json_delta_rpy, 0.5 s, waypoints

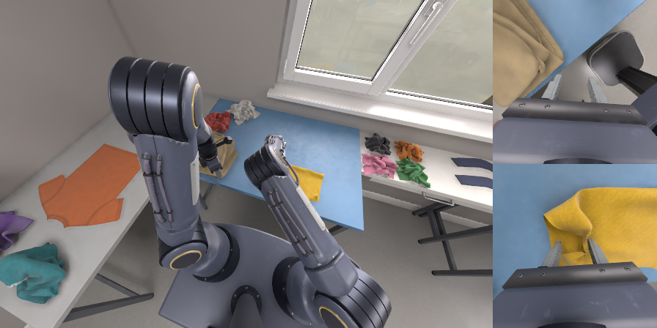R 524 45 796, 0 -6 -100, 0 -100 6, 52. L 359 266 942, 6 -6 -100, -71 -70 0, 51. Base. Camera 40 24 1555, 53 18 -83, 32 -95 0

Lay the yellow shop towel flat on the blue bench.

{"right": {"position": {"x": -2.8, "y": 3.2, "z": 23.9}, "rotation": {"roll": 3.6, "pitch": 0.0, "yaw": 0.1}, "grip": 0.44}, "base": {"forward": 0.0, "left": -0.1, "turn_left": 0.0}}
